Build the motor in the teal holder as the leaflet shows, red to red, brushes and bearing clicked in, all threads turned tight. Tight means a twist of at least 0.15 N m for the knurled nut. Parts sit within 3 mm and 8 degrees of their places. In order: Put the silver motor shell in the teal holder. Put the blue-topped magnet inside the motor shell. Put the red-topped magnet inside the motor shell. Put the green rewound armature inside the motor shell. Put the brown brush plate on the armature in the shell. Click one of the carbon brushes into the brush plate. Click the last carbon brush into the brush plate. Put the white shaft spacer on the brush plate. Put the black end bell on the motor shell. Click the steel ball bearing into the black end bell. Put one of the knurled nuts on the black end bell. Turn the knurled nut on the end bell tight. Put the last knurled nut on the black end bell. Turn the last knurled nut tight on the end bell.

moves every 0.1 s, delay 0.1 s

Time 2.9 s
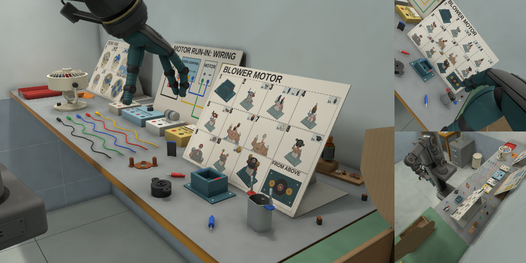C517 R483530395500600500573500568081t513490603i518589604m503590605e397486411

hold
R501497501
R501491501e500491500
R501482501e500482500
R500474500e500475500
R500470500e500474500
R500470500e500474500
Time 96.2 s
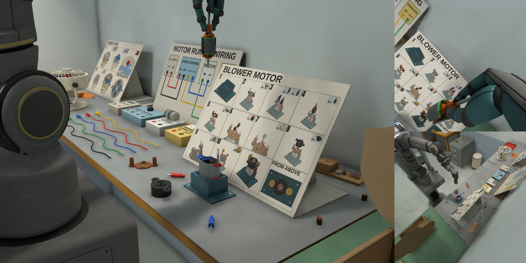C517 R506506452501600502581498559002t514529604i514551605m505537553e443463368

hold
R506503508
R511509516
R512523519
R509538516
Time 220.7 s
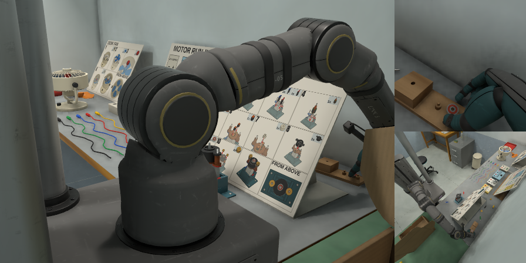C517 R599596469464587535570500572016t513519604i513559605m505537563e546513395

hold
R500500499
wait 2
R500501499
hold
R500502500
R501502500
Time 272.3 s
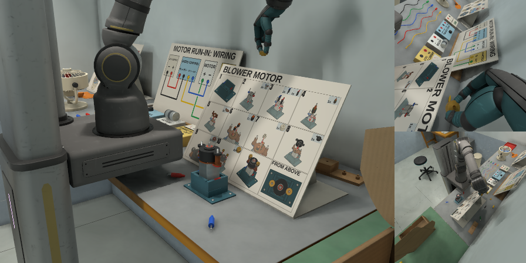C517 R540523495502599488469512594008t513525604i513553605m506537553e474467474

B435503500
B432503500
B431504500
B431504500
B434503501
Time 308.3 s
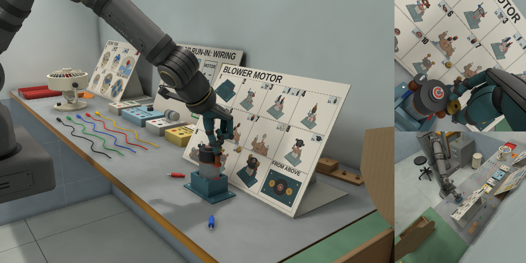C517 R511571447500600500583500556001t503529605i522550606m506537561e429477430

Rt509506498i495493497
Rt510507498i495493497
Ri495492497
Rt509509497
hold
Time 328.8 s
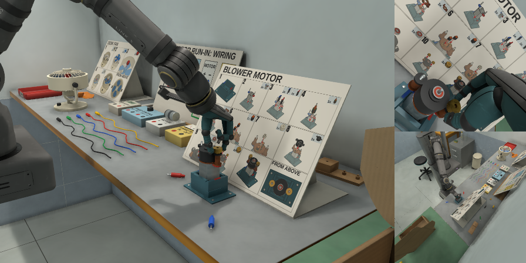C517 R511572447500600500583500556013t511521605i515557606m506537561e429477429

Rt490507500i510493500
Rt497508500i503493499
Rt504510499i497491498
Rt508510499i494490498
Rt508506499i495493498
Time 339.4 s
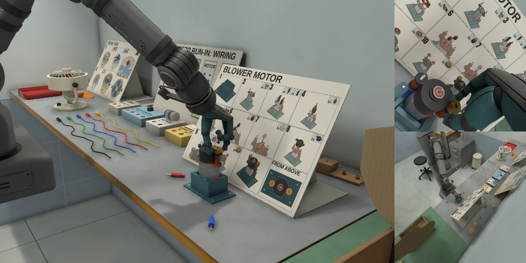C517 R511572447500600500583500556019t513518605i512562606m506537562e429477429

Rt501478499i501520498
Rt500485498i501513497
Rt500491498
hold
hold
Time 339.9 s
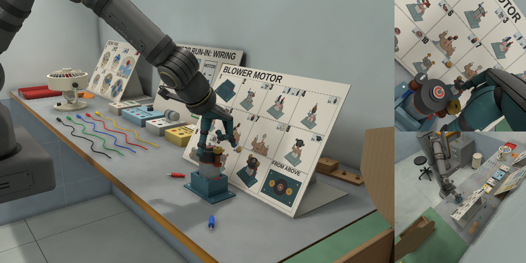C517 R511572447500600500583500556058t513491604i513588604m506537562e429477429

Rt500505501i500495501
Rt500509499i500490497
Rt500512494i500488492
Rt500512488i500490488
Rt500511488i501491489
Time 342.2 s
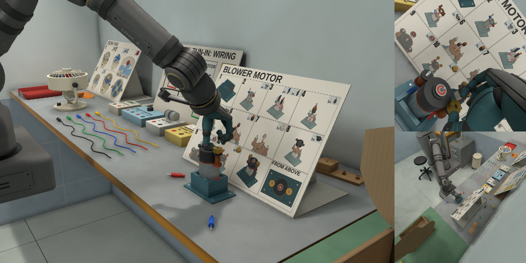C517 R511572447500600500568500573016t514519590i514559591m506537562e431480427

R500500500500478500500
R501500500500478500500
R501500500500478500500
R501500500500478500500
R500500500500478500500
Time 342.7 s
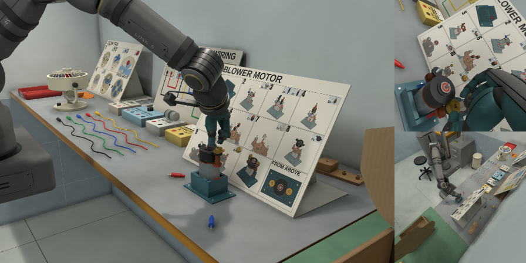C517 R511572447500600500540500591016t514519590i514559591m506537562e436485425

R500500500500479500500
R500501500500480501500
R501502500500483501500
R501505500
R500506501
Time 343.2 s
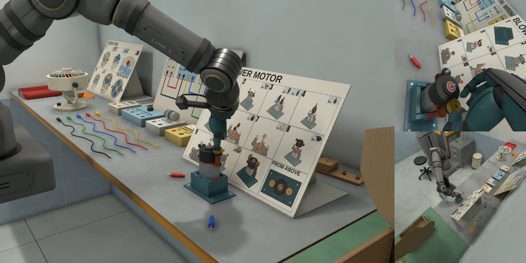C517 R511572447500600500510500599016t514519590i514559591m506537562e441491423

R500505501
hold
hold
hold
R500499499t500501500i500498500
Rt500505500i500495500
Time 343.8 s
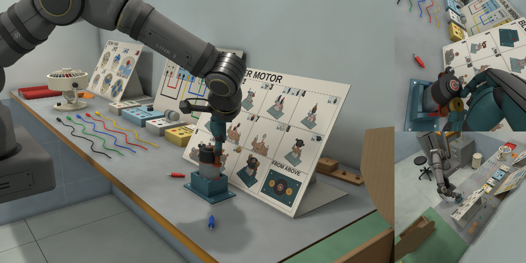C517 R511574447500600500507500600016t514520590i514559591m506537562e442493423

hold
R500499500i500495500
Ri500495500
Rt500501500i500501500
Rt500502500i500501499
Rt500503500
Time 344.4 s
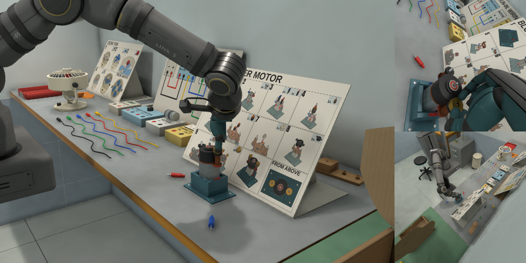C517 R511573447500600500507500600008t514525590i514555592m506537562e442493423

Rt500503500
R500500500500501500500t500501499i500497499
R500500501500507500500t501502499i501496499m500500499
R500500501500515500500
R500500500500520500500m500500498
R500500500500523500500
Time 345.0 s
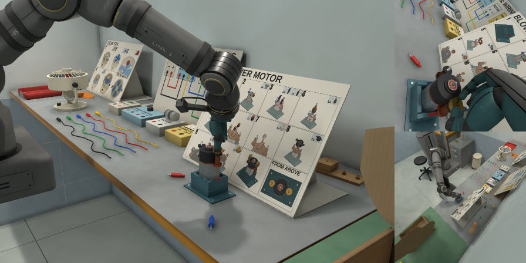C517 R511573447500600500517500598007t514526590i515554591m506537561e441491423

R500500500500523500500
R500500500500523500500
R500500500500523500500i500497499
R500501500500523500500
R500501500500523500500
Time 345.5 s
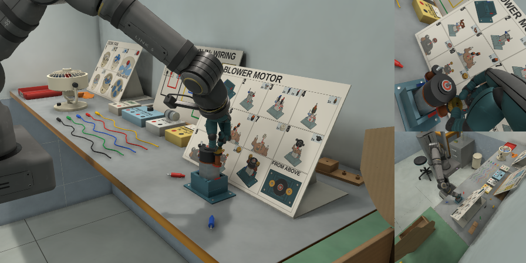C517 R511573446499600500550500587007t514525590i515554591m506537560e436484424

R499501500500523500500
R499501501500523500500
R500501501500523500500t502504498
R500501501500523500500
R500500501499523500500t502506498i500496499m500500499
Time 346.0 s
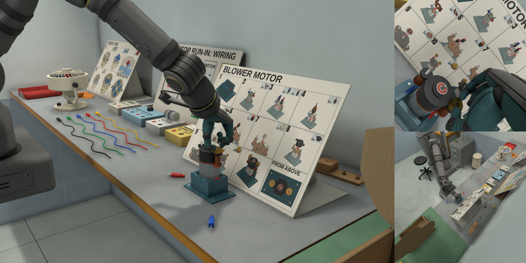C517 R511573446500600500576500565007t514526590i515554591m506537560e431480427

R500500501499523500500
R500500501499523500500t503507497i501495498m500500498
R500501501500523500500
R501501501500524500500t503508497i501493498
R500501501500523500500
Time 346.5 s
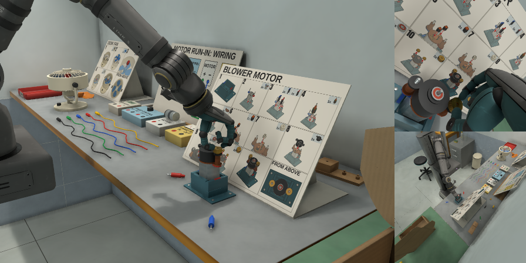C517 R511573446500600500594500535007t513526590i515553591m506537558e428476432

R500501502500523500500t504510496i501493497
R500502501499523500500
R500502501499524500500t504511495i501492496m500500499
R501502501499523500500
R501502501500523500500t505512495i502490496m500500499
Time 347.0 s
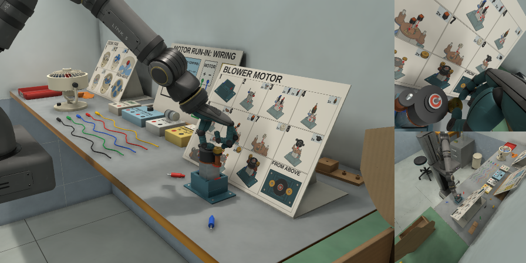C517 R511573446500600500600500500007t513526590i515553591m506537557e425476446

R501502501500523500500
R501501501499522500500t505513494i501489495m500500499
R501501502499516500500
Rt506515493m500500499
Ri502488494m500500499
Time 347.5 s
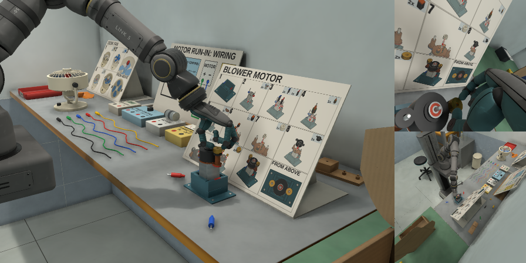C517 R511573446500600500596500471007t512526590i515553591m506537556e421484465

hold
Rt506516492i503487494m500500499
R501500500500500500500
Rt506517491i502486493
Rt505517490i501484491m500501499
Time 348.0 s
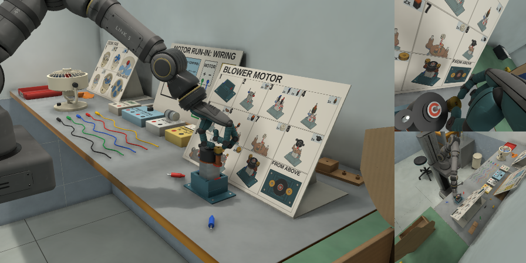C517 R511573446500600500595500470006t514526590i517553591m506537555e421485467

hold
Rt505519489
R501500500
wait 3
Rt504515492i502487493m500500499
Rt502505498i501495498
Rt500499500i500501500m500500501
Rt500498500m500500501
Rt500498500i500503500
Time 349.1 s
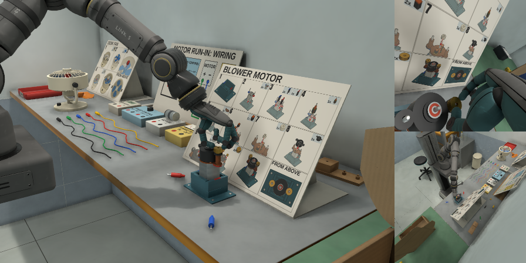C517 R511573446500600500595500470007t513526591i515553591m506538553e421484467

Rt500497500i500503500
Rt500495500i499505500m500499502
Rm500499504
Rm500499506
hold
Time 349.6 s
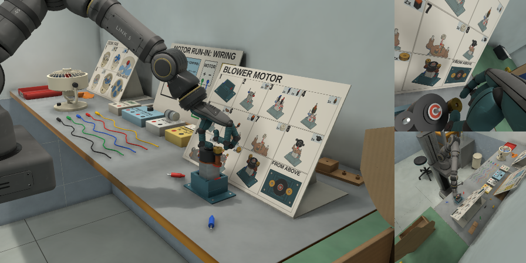C517 R511573446500600500595500470014t513521590i514559592m506537556e421485467

Rt501499500m499500504
hold
R500500500500499500500
R500501500500492500500m500500501
R500502501500485501500
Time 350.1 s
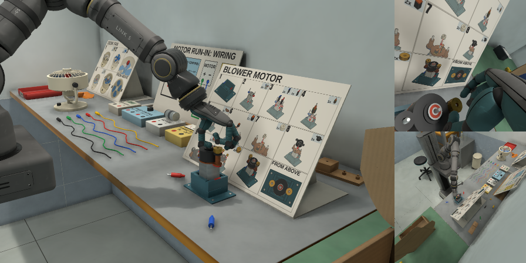C517 R511573446500600500596500471016t514519590i514560592m505537562e421484467

R501502501500480501500
R501501501500477500500
R501499500500477500500
R501498500500477500500
R501498500500477500500
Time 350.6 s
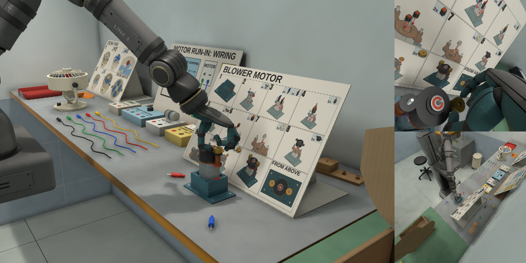C517 R511574446499600499600501501016t514519590i514560592m505537562e425478450

R501499500501476500500
R501499500501476500500
R500499500501477500500
R500499501500477500500
R500500500501477500500
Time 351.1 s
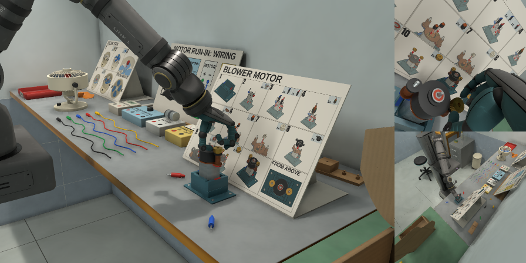C517 R511574447499600499594501535016t514519590i514560592m505537562e428476433

R501500500501477500500
R500500500501478500500
R500500500500484500500
hold
hold
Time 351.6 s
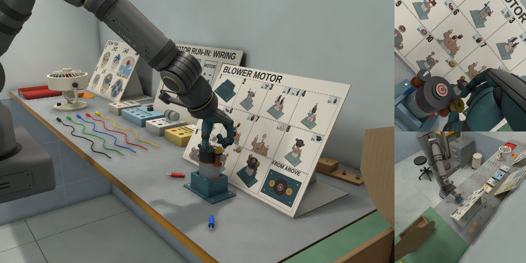C517 R511574447500600499579501562016t514519590i514560592m505537562e430479426

hold
Rt500503500i500497500
R500499500t500505500i500495500
hold
Ri500495500
Ri501495500
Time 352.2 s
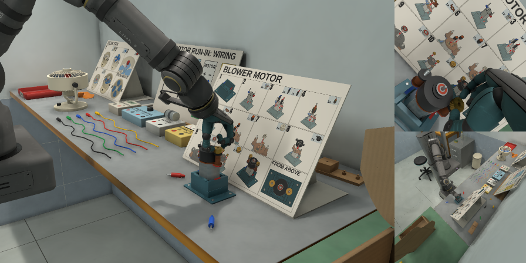C517 R511574447500600499578501562010t514523591i514556592m505537562e431479425

Rt500502500i500497500
Rt500501500i500500499
Rt500505497i501493496m500500499
Rt502511494i503486492m500500497
R501500500500501500500t502516491i504482489
R500500500500508500500m500500497
R500500500500515500500t502518491i504481489m500500497
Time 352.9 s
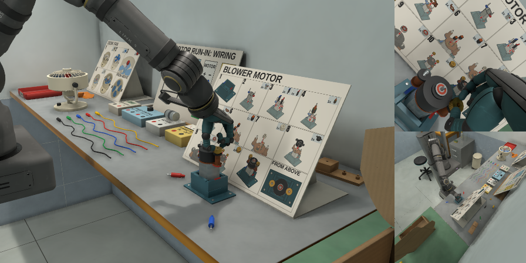C517 R511574446500600499578501562007t515525590i515553591m505537560e431479425

R500500500500521499500i504482489
R501500500500523499500m500500497
R501500499500524500500
R501500499500523500500
R501501500500518500500m500500498
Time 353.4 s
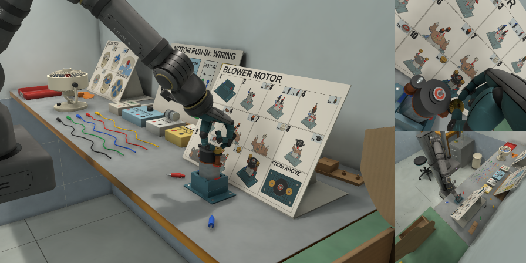C517 R511574447500600500592500538007t511525590i515553592m505537556e428477430

R500501500500513500500
R500501500500510500500
R500501500500509500500t507518490m500501499
R500501500499508500500
R500501500499508500500
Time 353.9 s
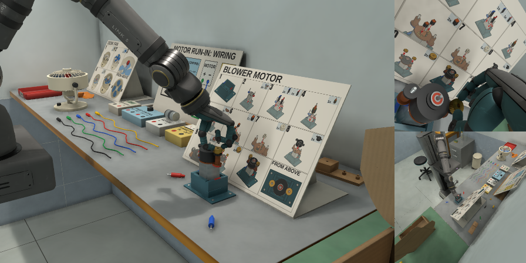C517 R511573447500600500598500518007t510525590i515552592m505537554e426476438

R500501500500508500500
R500501500500508500500
R500501500500508500500
R500501500500508501500
R500501500500508501500
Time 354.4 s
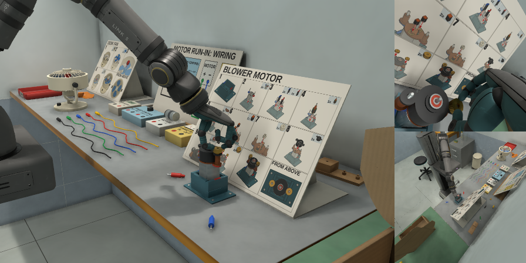C517 R511573446500600500600500507007t510525590i515552592m505538553e425476444

R500501500500508500500t509519490i504482490
R500502500500508500500
R500502500499509500500
R500502501499509500500
R500502501500508500500
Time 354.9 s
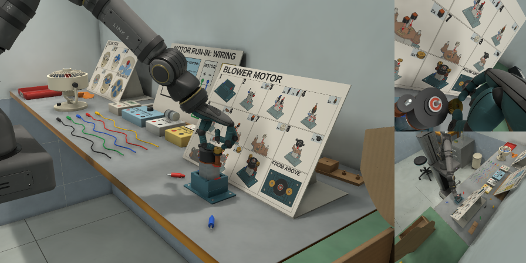C517 R511573446500600500600500495007t511525591i515552592m505538553e424478451

R500502501500508500500
R500502500500508500500
R500502501500508500500
R500502501500509500500
R500502501500509500500
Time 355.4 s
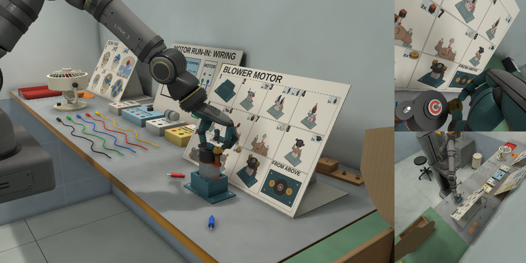C517 R511573446500600500599500484007t511525591i515552592m505538553e423480458

R500502501500509501500
R500502500500508501500t510519489i504483490
R500502500500508500500
R500500500500498500500
hold
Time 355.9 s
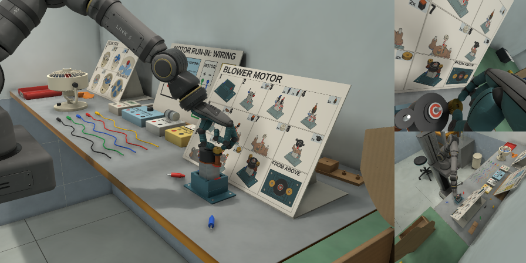C517 R511573446500600500596500473007t511525591i515552592m505538553e421484465

R501500500
hold
hold
Rt505511495i502491496
Rt499500500i500499500
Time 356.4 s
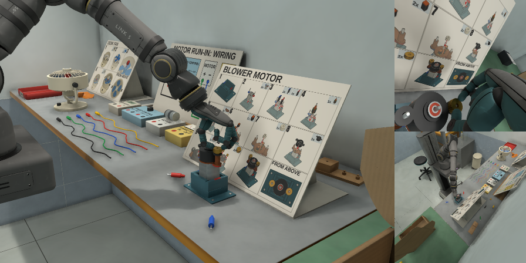C517 R511573446500600500597500477007t512525591i515552592m505538553e422482462

Rt500499500i500501500
Rt499498500i499502500
Rt500497500i499503500
Rt500497500i500503500
Rt500494501i499508500m500499503
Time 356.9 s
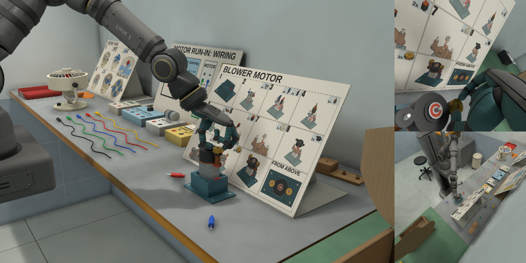C517 R511573447500600500597500476011t511522591i514554592m505538553e422482463

Rt501496499i499506499m500499506
Rt502498499m500499506
Rm500500505
Rm500500504
Rt501500500
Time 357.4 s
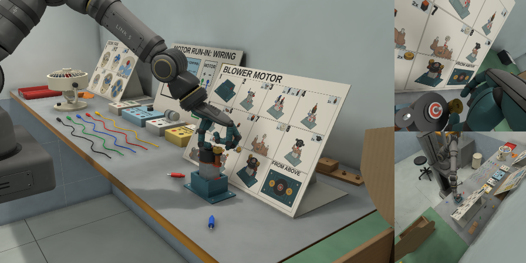C517 R511573446500600500597500476018t513518590i514561591m505536560e422482463

hold
R500499500
R500497500
R500493500
R500489500
R500485500
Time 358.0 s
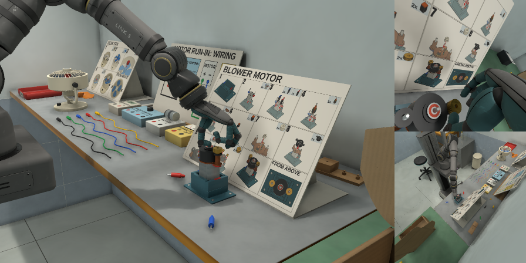C517 R511572446500600500597500476018t514518590i514561591m505536562e421482463

R500486499
hold
hold
R501499500
hold
hold
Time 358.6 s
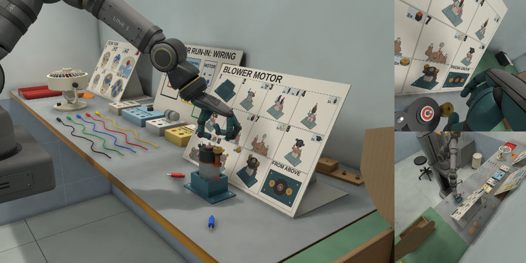C517 R511568446500600500597500476018t514518590i514561591m505536562e419481463

Rt500500501i500501502
Rt501496507i499507508
Rt501486513i499517513
Rt499476512i499522510
Rt499477506i501517504
Rt499485500i501510499
hold
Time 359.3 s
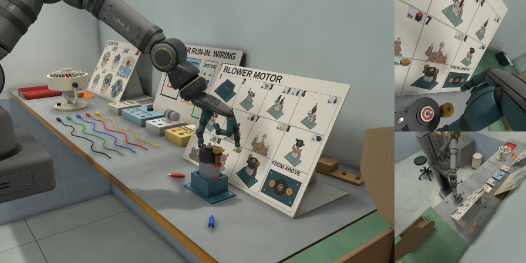C517 R511568446500600500597500476052t513496605i512585605m505536562e419481463

hold
hold
hold
R499490503t500505501i500489501
R496481509t500511501i500484501
R488482525500499500500t499515501i499485501
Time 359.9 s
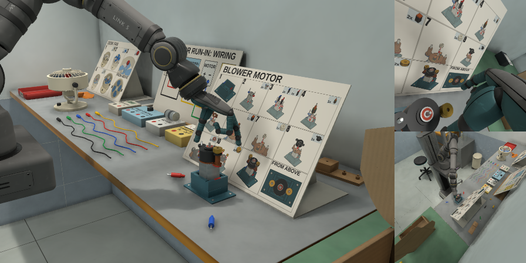C517 R511566447500600500597500476054t513492604i513582605m505536562e419481463

R481490541t499513500i499486500
R476497552500498500500t500511500i500487500
R474500557t500512500i500495500
R473502558t500511500i500495500
R473503558500499500500t500502500i500496500e464518530
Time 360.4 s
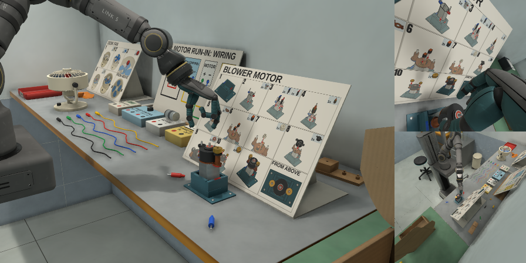C517 R502563466500600500598500478025t513512605i513564605m505536562e407481472

R472505558500498500500i500498500e466519527
R472507558500496500500t500503500i500499500
R472509558500495500500i500497500
R473510557500495500500t500502500i500499500
R473511557500496500500t500502500i500498500
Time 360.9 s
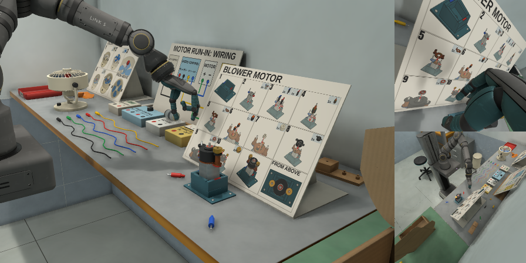C517 R490565491500600500598500482019t513517605i513560605m505536562e393488482

R474511557500496500500i500501500
R479512556500496500500
R486512554500496500500
R497513548
R506512541
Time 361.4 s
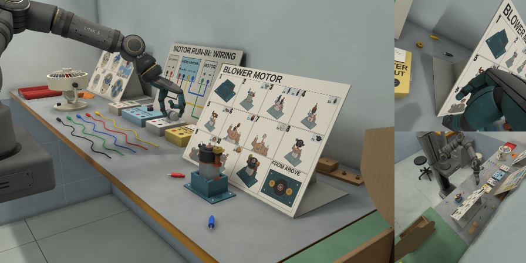C517 R481570516501600499599499488018t513518605i513561605m505536562e385498489

R511510530
R512508521
R508505512
hold
R502500501
